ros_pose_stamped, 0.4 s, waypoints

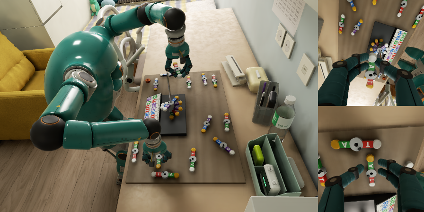R 365 -411 807, -4 9 -100, -100 1 4, 29, tips 0 -24 145, 12 23 147, -12 22 146. L 474 -160 1060, 2 9 -100, -98 -21 -4, 11, tips 0 16 145, 12 -12 146, -12 -11 146. Base. Camera 498 -885 1588, -13 71 -69, 99 6 -13
right_pose: {position: {x: 0.3653, y: -0.4106, z: 0.8074}, orientation: {x: -0.703, y: 0.709, z: 0.045, w: 0.018}}
right_gripper: {position: 0.0293}
right_thumb: {thumb_x: 0.0000, thumb_y: -0.0239, thumb_z: 0.1453}
right_index: {index_x: 0.0115, index_y: 0.0226, index_z: 0.1465}
right_middle: {middle_x: -0.0115, middle_y: 0.0224, middle_z: 0.1461}
left_pose: {position: {x: 0.4744, y: -0.1603, z: 1.0602}, orientation: {x: -0.779, y: 0.626, z: 0.022, w: 0.041}}
left_gripper: {position: 0.0106}
left_thumb: {thumb_x: 0.0000, thumb_y: 0.0162, thumb_z: 0.1451}
left_index: {index_x: 0.0115, index_y: -0.0120, index_z: 0.1462}
left_middle: {middle_x: -0.0115, middle_y: -0.0111, middle_z: 0.1458}
base: {forward: 0.0000, left: 0.0000, turn_left: 0.000}

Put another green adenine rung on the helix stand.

right_pose: {position: {x: 0.3648, y: -0.4104, z: 0.8074}, orientation: {x: -0.703, y: 0.710, z: 0.044, w: 0.018}}
right_thumb: {thumb_x: 0.0000, thumb_y: -0.0238, thumb_z: 0.1449}
right_index: {index_x: 0.0115, index_y: 0.0233, index_z: 0.1464}
right_middle: {middle_x: -0.0115, middle_y: 0.0225, middle_z: 0.1461}
left_pose: {position: {x: 0.4541, y: -0.1789, z: 1.0606}, orientation: {x: -0.754, y: 0.656, z: 0.020, w: 0.041}}
left_gripper: {position: 0.0003}
left_thumb: {thumb_x: 0.0000, thumb_y: 0.0008, thumb_z: 0.1387}
left_index: {index_x: 0.0115, index_y: 0.0010, index_z: 0.1402}
left_middle: {middle_x: -0.0115, middle_y: -0.0013, middle_z: 0.1416}
